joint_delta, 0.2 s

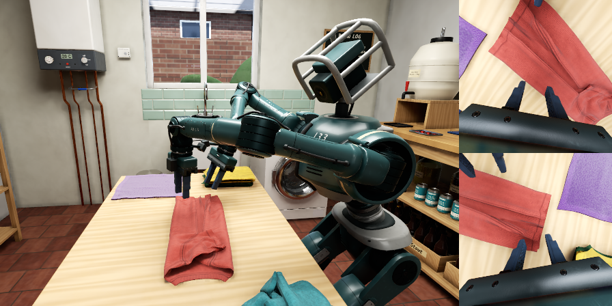R joints 128 38 -125 127 -97 61 58, 425 -136 869, 40 3 -92, 46 -87 18, 39. L joints 107 3 -104 64 109 -85 -92, 526 -21 888, 3 1 -100, -48 88 -1, 41. Torso joints 252. Base. Camera 491 795 1230, -13 -96 -26, -99 14 1

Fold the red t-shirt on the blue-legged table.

R492502495524449497612500 L480452507448483502432500 T501 B500500500
